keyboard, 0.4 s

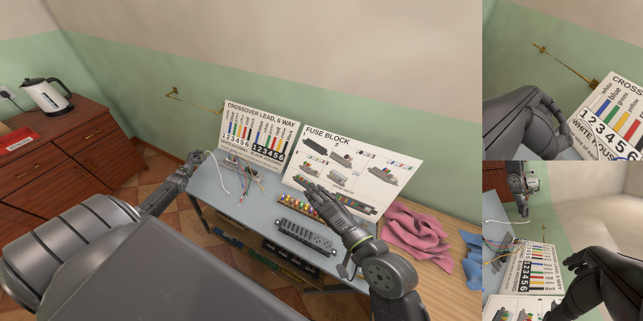R 234 456 212, 11 63 77, -70 -49 51, 81, tips 13 -10 103, 18 89 104, 3 90 105, -11 90 102, -24 88 86. L -175 586 530, 81 22 55, 54 10 -83, 0, tips 15 -33 91, 16 -45 92, 5 -38 53, -8 -36 47, -18 -35 43. Base. Head 29 50. Camera 700, 0 77 64, 100 0 0

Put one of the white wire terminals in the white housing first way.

R> d1 L> d57 f16 w29 k1 q12 l14
